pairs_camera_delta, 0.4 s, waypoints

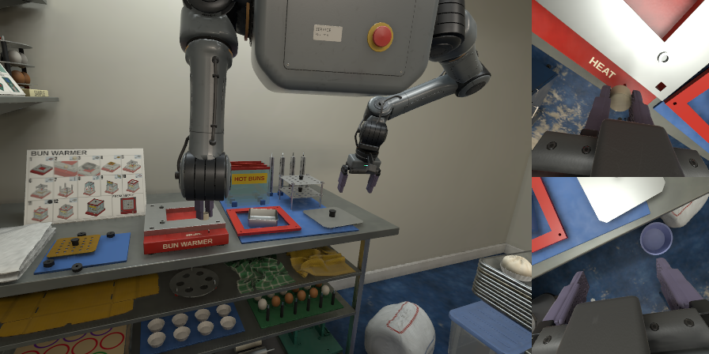R 308 38 990, -9 82 56, 99 3 12, 94. L -206 124 961, -5 97 24, 65 -15 75, 28. Base. Camera 482, 5 -97 -25

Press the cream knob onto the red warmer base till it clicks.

R: position x=+0 y=+0 z=+0 | L: position x=+15 y=+8 z=+1 rotation rx=+0.4 ry=+0.6 rz=-0.2 grip=-28 | base forward=+0 left=+0 turn_left=+0.0
